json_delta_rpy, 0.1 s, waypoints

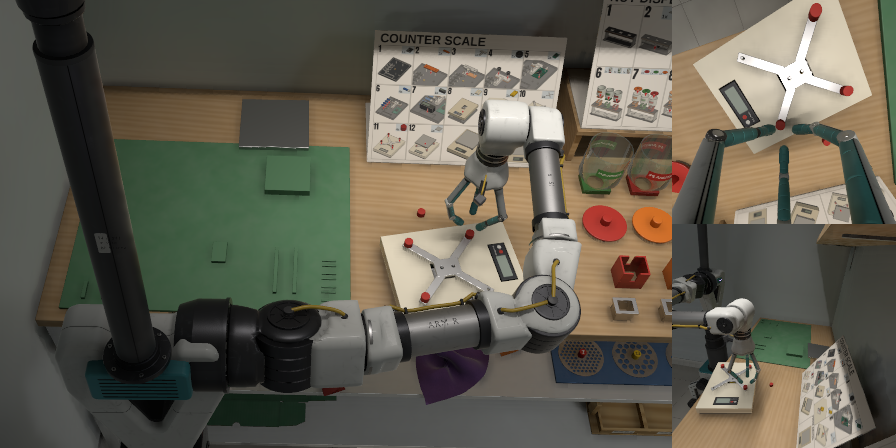R 479 -573 887, 2 0 -100, 74 67 1, 30, tips 0 -21 199, 18 10 200, -19 11 200. Base. Camera -463 -222 2161, 59 -5 -81, -2 -100 5

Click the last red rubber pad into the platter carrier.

{"arm": {"position": {"x": 14.5, "y": 13.0, "z": -0.9}, "rotation": {"roll": -0.6, "pitch": 0.3, "yaw": 21.9}, "thumb": {"thumb_x": 0.0, "thumb_y": -0.2, "thumb_z": 0.1}, "index": {"index_x": -0.2, "index_y": -0.6, "index_z": 0.1}, "middle": {"middle_x": 0.0, "middle_y": 0.1, "middle_z": -0.1}}, "base": {"forward": 0.1, "left": -0.3, "turn_left": 0.0}}
